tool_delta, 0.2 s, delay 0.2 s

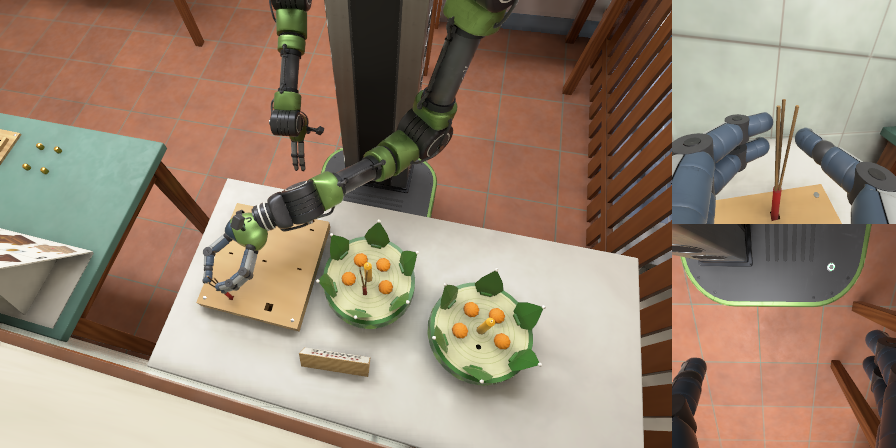R -210 1132 821, 0 100 1, -16 1 -99, 126, tips 0 -75 146, 12 74 147, -12 74 147. L -308 768 249, -50 10 -86, -87 -2 50, 19, tips 0 18 146, 12 -17 146, -12 -19 146. Base. Camera 1713, -8 90 43, 100 9 0

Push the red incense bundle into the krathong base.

R500500500500500500500i500500500m500500500 L500500500500500500486t500492500i500508500m500506500 B500500500
